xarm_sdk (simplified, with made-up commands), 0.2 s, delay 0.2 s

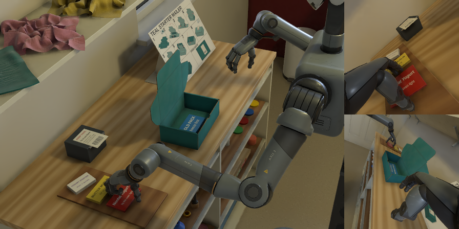R 439 -289 160, 6 6 -100, 60 80 8, 63, tips 17 7 124, 27 86 125, 6 87 124, -16 87 121. L 593 451 30, 1 1 -100, -100 0 -1, 88, tips 17 6 124, 28 -99 125, 6 -99 125, -13 -40 66. Base. Camera -134 1408 1248, 38 -70 -60, -89 -45 -5
right.set_servo_cartesian([438.7, -288.7, 159.7, 175.3, 0.5, 143.3])
right.set_gripper_position(562)
right.move_thumb(17.1, 6.9, 123.8)
right.move_index(27.2, 86.4, 124.6)
right.move_middle(5.6, 87.4, 124.2)
right.move_ring(-16.2, 86.7, 120.9)
left.set_servo_cartesian([593.2, 451.5, 29.8, -179.6, 0.7, -90.1])
left.set_gripper_position(777)
left.move_thumb(16.8, 5.5, 123.8)
left.move_index(28.3, -98.6, 125.1)
left.move_middle(5.6, -98.9, 124.6)
left.move_ring(-13.1, -39.9, 66.1)
base.move(0.0, 0.0, 0.0)

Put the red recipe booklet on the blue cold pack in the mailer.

right.set_gripper_position(564)
right.move_thumb(17.1, 6.6, 123.8)
right.move_index(27.3, 86.6, 124.6)
right.move_middle(5.6, 87.2, 124.2)
right.move_ring(-16.3, 86.5, 120.9)
left.set_servo_cartesian([593.4, 451.1, 17.4, -179.5, 0.7, -90.1])
left.set_gripper_position(773)
left.move_thumb(17.0, 4.7, 123.7)
left.move_index(28.0, -98.0, 125.1)
left.move_middle(5.6, -98.5, 124.6)
left.move_ring(-13.3, -40.1, 65.7)
